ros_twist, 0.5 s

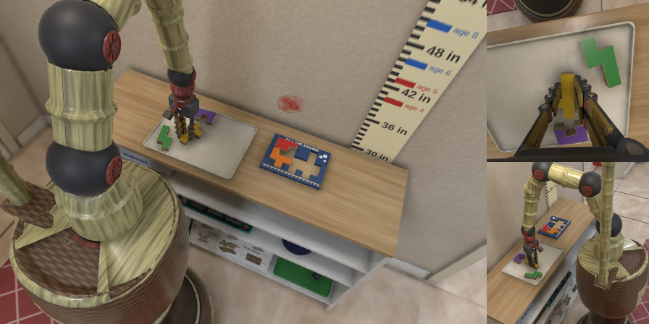R 511 74 40, -1 0 -100, 9 100 0, 25. Base. Camera -176 -385 1010, 56 18 -81, 41 -91 8

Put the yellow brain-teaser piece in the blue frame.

twist: {linear: {x: 0.005, y: -0.024, z: 0.085}, angular: {x: 0.00, y: 0.00, z: 0.09}}
gripper: {position: 0.016}
cmd_vel: {linear: {x: 0.000, y: 0.000}, angular: {z: 0.000}}
